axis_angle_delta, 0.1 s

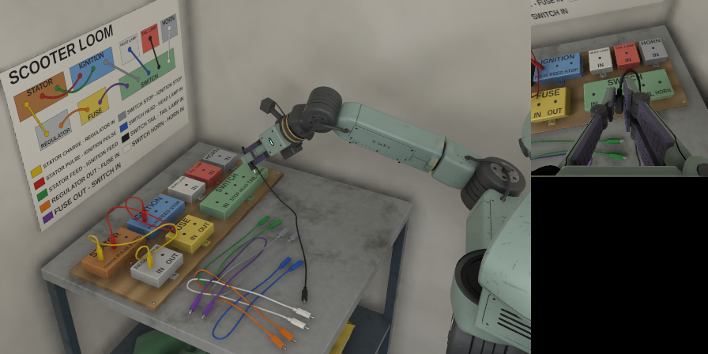R 859 -193 147, 72 6 -69, 1 -100 -7, 10. Base. Camera 67 708 892, 53 -64 -56, -77 -64 -1

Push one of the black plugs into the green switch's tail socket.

position: 4.5 -2.5 -0.2; rotation: -0.27 -0.67 0.69 10.0; gripper: 0.0
base: 0.0 0.0 0.0
